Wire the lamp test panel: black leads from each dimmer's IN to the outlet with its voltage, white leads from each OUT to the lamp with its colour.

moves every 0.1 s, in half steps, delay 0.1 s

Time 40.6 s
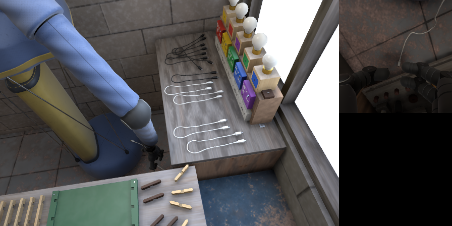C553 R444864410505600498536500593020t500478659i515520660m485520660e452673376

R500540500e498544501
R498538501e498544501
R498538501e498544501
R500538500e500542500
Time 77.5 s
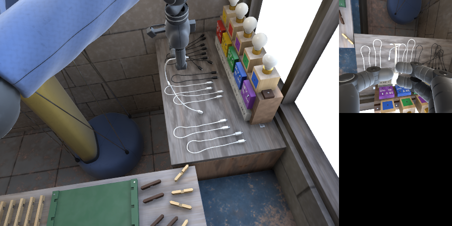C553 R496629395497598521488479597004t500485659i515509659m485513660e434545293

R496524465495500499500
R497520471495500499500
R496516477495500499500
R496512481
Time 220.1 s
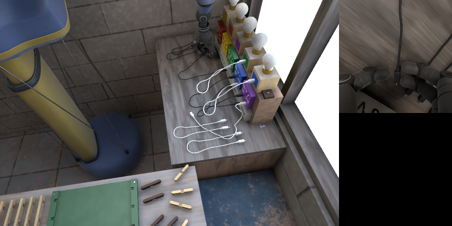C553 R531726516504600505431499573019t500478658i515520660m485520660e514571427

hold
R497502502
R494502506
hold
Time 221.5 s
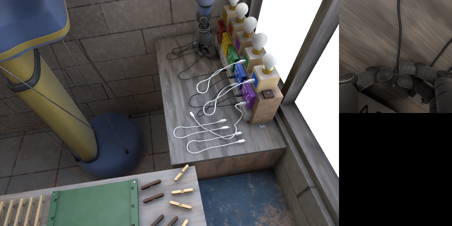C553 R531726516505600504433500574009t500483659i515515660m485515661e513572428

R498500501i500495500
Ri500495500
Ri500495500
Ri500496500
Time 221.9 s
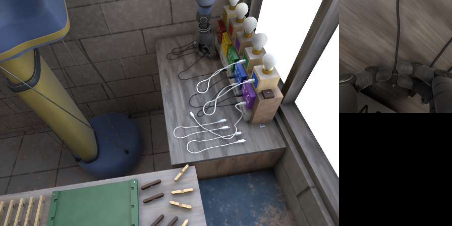C553 R531726516504600504433500574009t500481659i515510660m485515660e513572428

Rt500505498i500499499m500498499
Rt500512494i500494496m500492496
Rt500518490i500489493m500487493
Rt500517490i500487493m500485493
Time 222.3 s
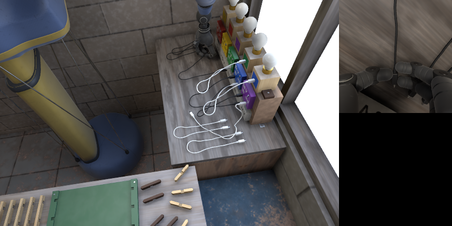C553 R531727516505600504433500574005t500484658i515509659m485514659e513572428

Rt500517490m500486493
R496498500i500486493m500486493
Rm500486493
hold
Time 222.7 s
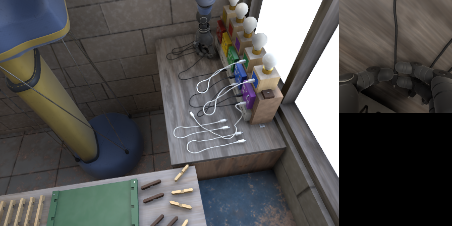C553 R531727516505600504433500574004t500485658i515509659m485513659e513572428

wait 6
R496490500
R493478500503502501500
R490454499505506504500
R487434494508514507500e507466452
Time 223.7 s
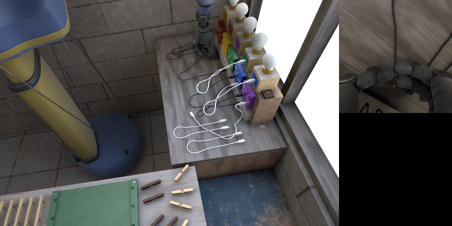C553 R530722515503600506434498575004t500485658i515509659m485513659e514570424

R486420483517526513500
R486420471527538519500e498478372
R491428461532542519500e489488356
R497440455533542518500e478500353
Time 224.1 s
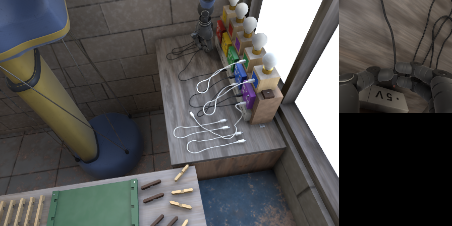C553 R528706510497597523455478587004t500485658i515509659m485513659e514563400

R508456454532540516500e468514357
R528472449532538512500e460524362
R545490458527532507500e465528398
R555504475516518504500
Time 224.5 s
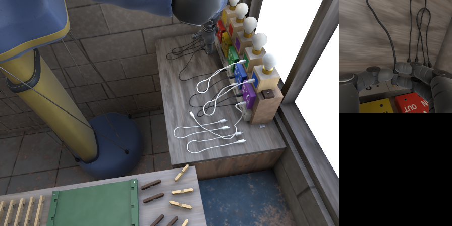C553 R533699501498590544482457588004t500485658i515509659m485513659e506566374

R550510494508508502500
R533508504t500515491i500488493m500488494
R516504504t500513493i500490495m500489495
hold
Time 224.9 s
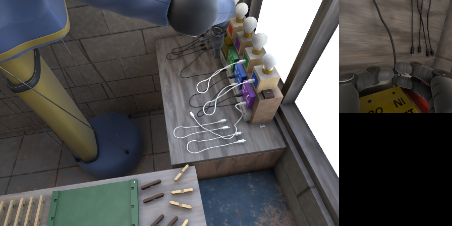C553 R541701501498588547486453587004t500485658i515509659m485513660e506568373

hold
hold
hold
R499496503
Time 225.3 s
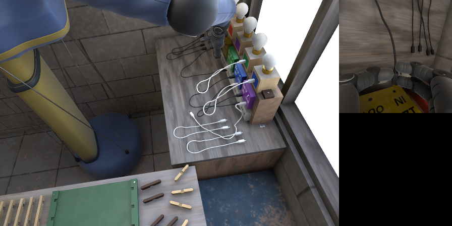C553 R541701500499588547486453587004t500485658i515509660m485514660e506569373

R504496502
R508494502
R508494502501502497500
R508496502
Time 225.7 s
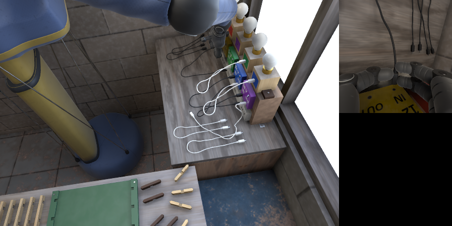C553 R543701501499588547486453587004t500485658i515509660m485514660e506568374

R508498502
R509496504
R511496503
R511496503
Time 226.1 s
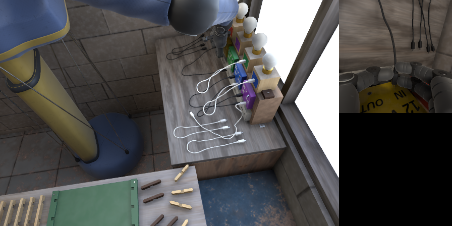C553 R545701501500588547486453587004t500485658i515509660m485514660e506569374

R513496502t500515491i500488493m500487493
R513494502t500517489i500486492m500485492
R515494503500500500500t500518488i500485491m500484491
R518496503
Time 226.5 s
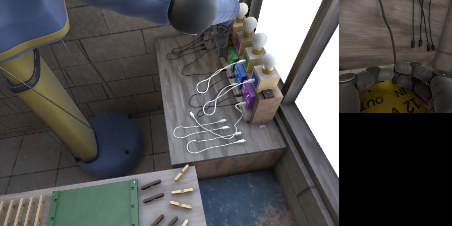C553 R546701501499588547486453587004t500485658i515508659m485514660e506569375

R515496503i500485492
hold
hold
R515492503500500507500
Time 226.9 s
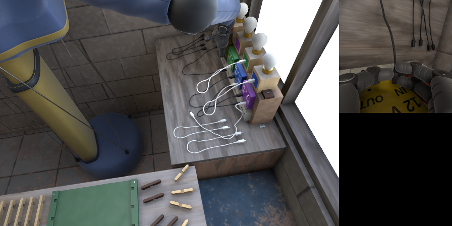C553 R547701501499588547486453587004t500485658i515509659m485514660e507569376

R515490503498500513500
R515492503500500504500e506492515
R515494503500502493500e501496502
R514496501500502484500e497502490
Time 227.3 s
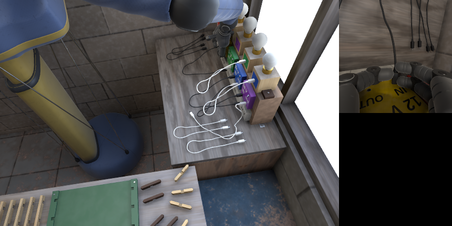C553 R547701501495588547488453587004t500485658i515509660m485513660e507569378

R514498501502500483500e496506489
R514496501501500495500e499504498
R515494503500500504500e504498511
R515494503500500507500
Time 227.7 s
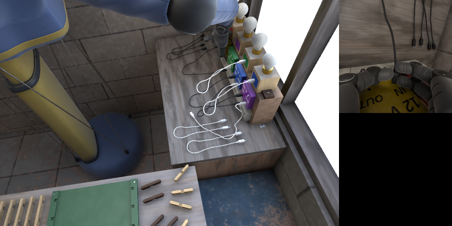C553 R547701501501588547485453587004t500485658i515509659m485513660e506569375

hold
hold
R498496501
hold
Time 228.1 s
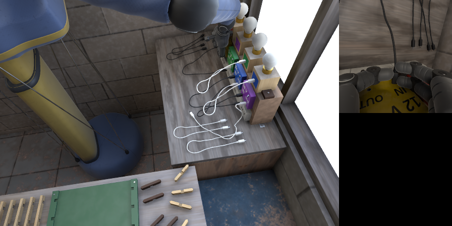C553 R547701501499588547486453587004t500485659i515508660m485513660e507569376

hold
hold
R496496500
hold
hold
